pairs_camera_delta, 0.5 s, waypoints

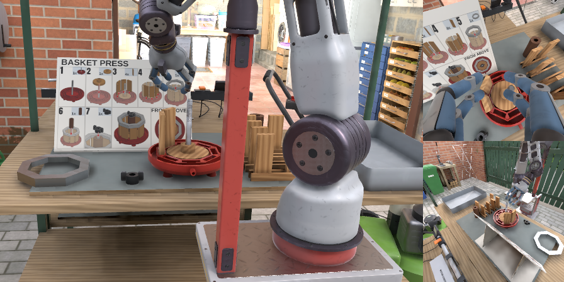R -97 -158 1168, 10 50 86, 97 16 -20, 36, tips 18 -26 147, 18 26 146, -18 26 147, -18 -25 146. Base. Camera 472, 5 -95 -31

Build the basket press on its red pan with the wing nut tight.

position x=+113 y=+9 z=+72 rotation rx=-6.0 ry=+32.2 rz=+13.8 grip=+1 thumb thumb_x=+0 thumb_y=+0 thumb_z=+0 index index_x=+0 index_y=+1 index_z=+0 middle middle_x=+0 middle_y=+0 middle_z=+0 ring ring_x=+0 ring_y=-1 ring_z=-1 | base forward=+0 left=+1 turn_left=+0.0
